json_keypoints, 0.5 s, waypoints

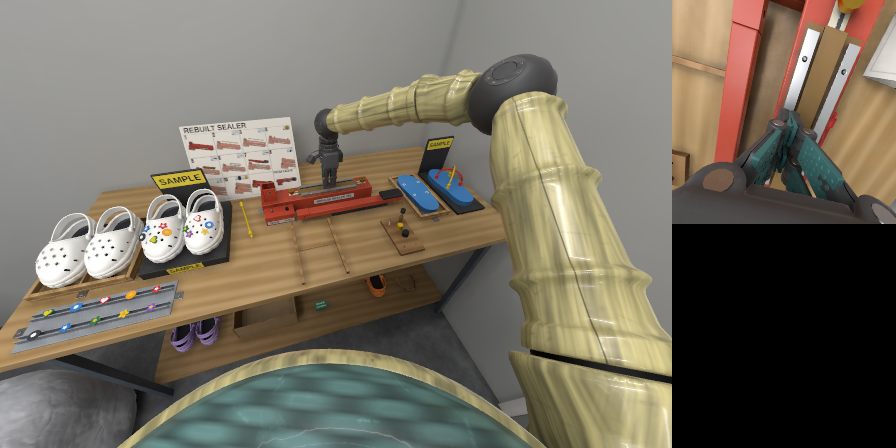R 863 86 95, 0 0 -100, 94 34 0, 0. Base. Camera 131 6 608, 70 5 -71, 7 -100 0
{"arm": {"points": [862.3, 86.1, 215.3, 853.3, 82.6, 95.2, 872.0, 89.5, 95.3]}, "base": [0.0, 0.0, 0.000]}

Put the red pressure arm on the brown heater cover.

{"arm": {"points": [857.7, 79.3, 219.3, 841.5, 72.9, 99.3, 874.3, 85.1, 99.3]}, "base": [0.1, 0.0, 0.000]}
